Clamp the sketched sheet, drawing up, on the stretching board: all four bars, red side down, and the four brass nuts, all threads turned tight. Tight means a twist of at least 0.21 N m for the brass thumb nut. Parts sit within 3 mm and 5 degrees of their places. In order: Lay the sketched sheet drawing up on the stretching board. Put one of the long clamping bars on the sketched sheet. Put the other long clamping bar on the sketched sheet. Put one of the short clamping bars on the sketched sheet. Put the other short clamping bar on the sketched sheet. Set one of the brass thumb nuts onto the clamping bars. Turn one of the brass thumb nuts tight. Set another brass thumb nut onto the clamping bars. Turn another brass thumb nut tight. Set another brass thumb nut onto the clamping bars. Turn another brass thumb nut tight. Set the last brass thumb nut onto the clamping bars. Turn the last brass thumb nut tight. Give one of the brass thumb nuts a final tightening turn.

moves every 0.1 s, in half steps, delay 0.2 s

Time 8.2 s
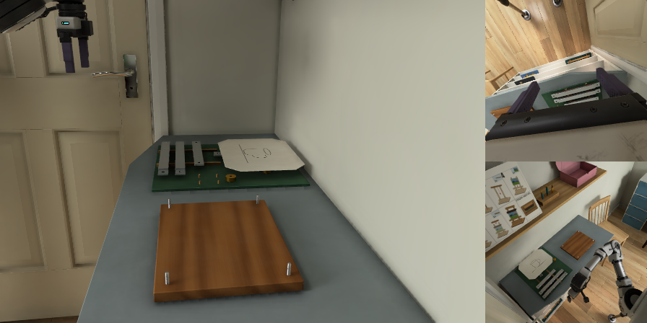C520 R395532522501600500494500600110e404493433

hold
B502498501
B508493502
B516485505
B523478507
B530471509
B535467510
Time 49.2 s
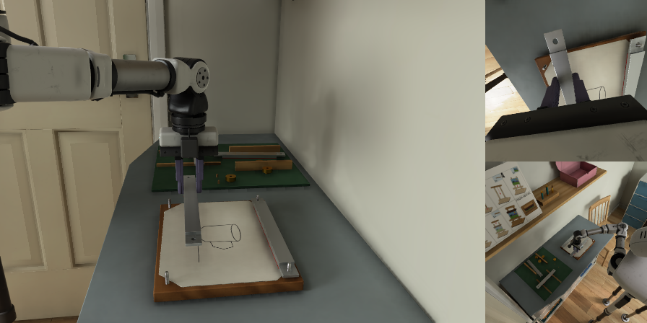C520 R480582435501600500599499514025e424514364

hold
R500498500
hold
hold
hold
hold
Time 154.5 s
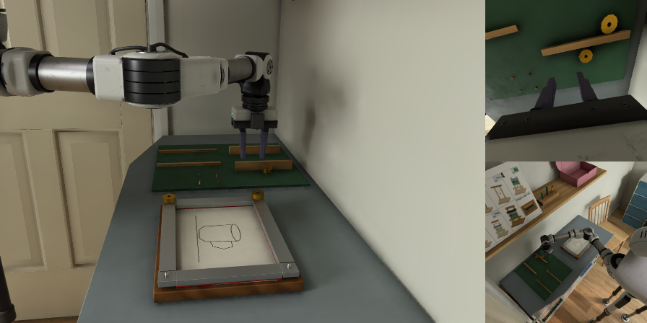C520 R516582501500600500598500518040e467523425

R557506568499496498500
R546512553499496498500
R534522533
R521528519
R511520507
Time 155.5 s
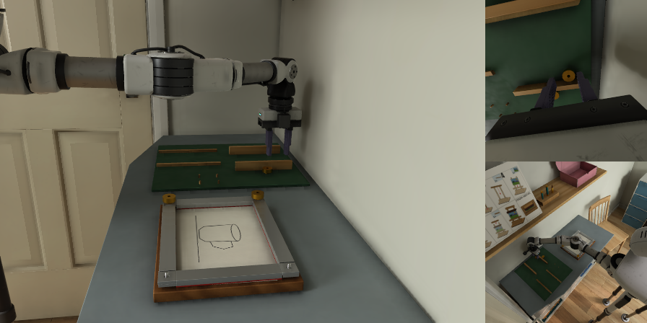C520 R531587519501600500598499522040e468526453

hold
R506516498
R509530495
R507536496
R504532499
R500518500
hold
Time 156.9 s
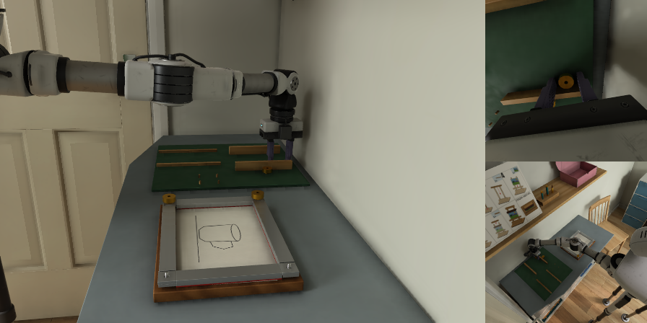C520 R533595518501600500598499522031e468530455

hold
hold
R500474500
R499448496500498500500
R493442477500494500500
R484452455500488500500
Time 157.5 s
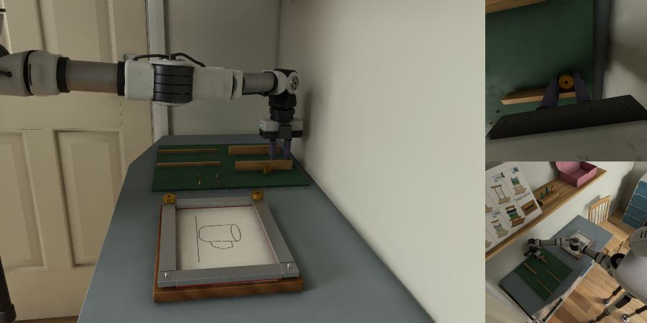C520 R532591518501600500598499522027e468527454

R474470431501480502500
R466486412501474502500e497500385
R461496403501474502500
R460498401501472502500
R462496399501472502500
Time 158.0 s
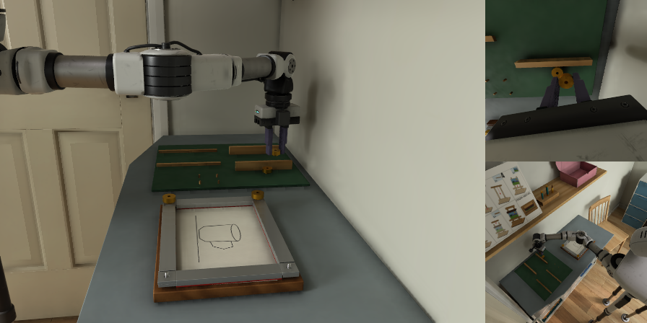C520 R526582501501600500593499538027e468524427

R462496399499472503500
R462496401498472501500
R460496401500472500500
R462496401501472502500
R462496401501472502500
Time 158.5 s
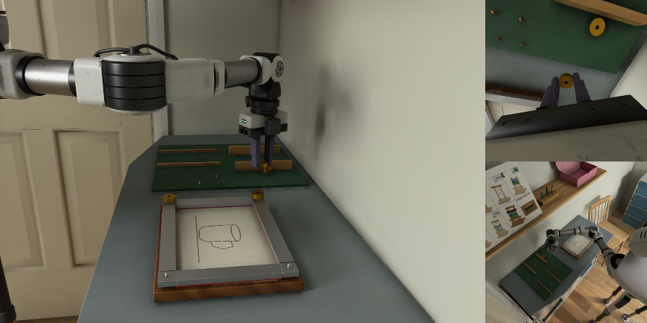C520 R516581474501600500580499561027e458523399

R462496401498472501500
R462496401498472501500
R462496401501472502500
R462496401501472502500e433508433
R463496403500472500500e430508438
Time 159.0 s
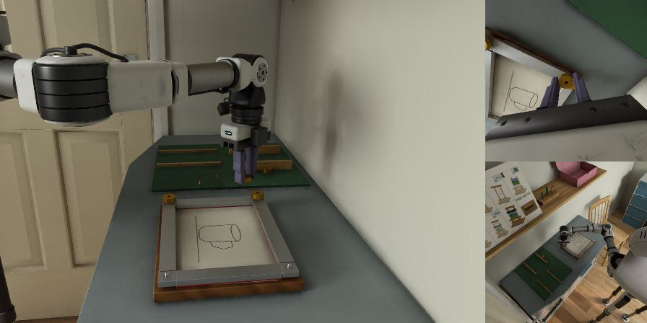C520 R505580447501600500561500579027e442522377

R463498403500472500500
R463498403500472500500
R460498401498472501500
R462494401498474501500
R463494403501474502500
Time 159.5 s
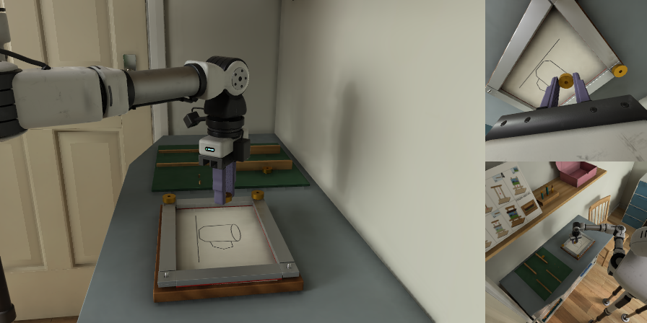C520 R495580420501600500538500593027e421522362

R463496403500472500500
R465498402498472501500
R465496404498472501500
R465496410500474500500e436506485
R473496427500480500500
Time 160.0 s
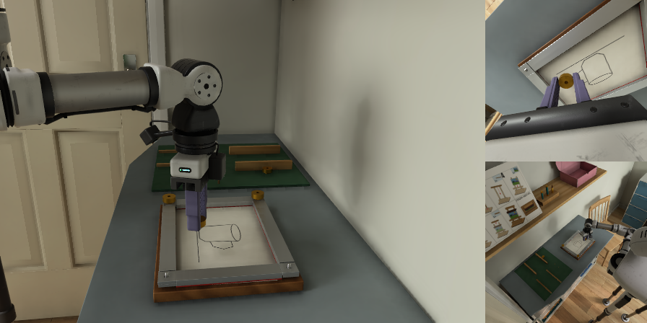C520 R485579393500600499513501599027e401521354

R479498448500486500500
R488498468498490501500
R492500482498494501500
R497500490
hold
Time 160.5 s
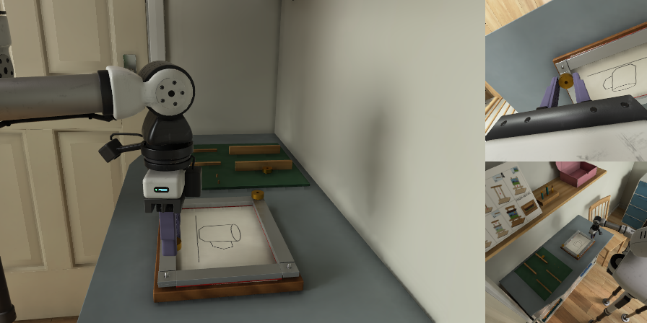C520 R479578378501600499497501600027e391522352

hold
hold
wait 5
R496522499502500499500
R492542501
R492542501
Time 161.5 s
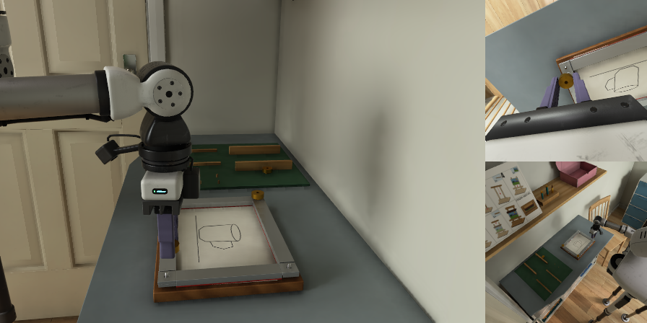C520 R478580377500600499497501600027e391523352

R494532502
R498522501
R500514500
R500508500
hold
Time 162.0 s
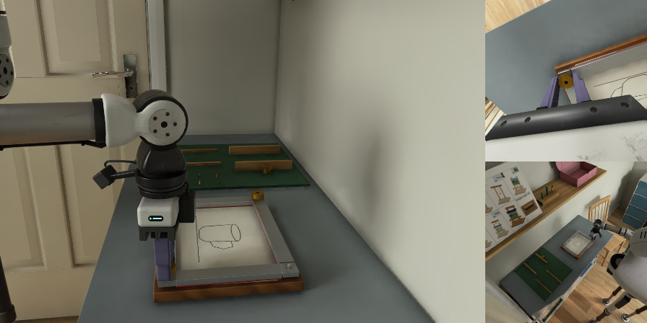C520 R477588377501600499497501600027e389527352

hold
R500504500501548502500
R500504500501598502500
R500504500500616500500e503512501
R500504500500618500500
R500504500503618501500
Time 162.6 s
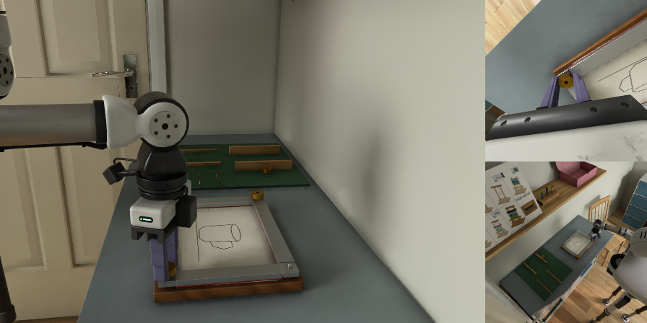C520 R477588377500600499541500591027e390528352

R500506500501618502500
R499506498500620500500e498510501
R499506498500620500500
R499506498501618502500e498514501
R499506498501618502500
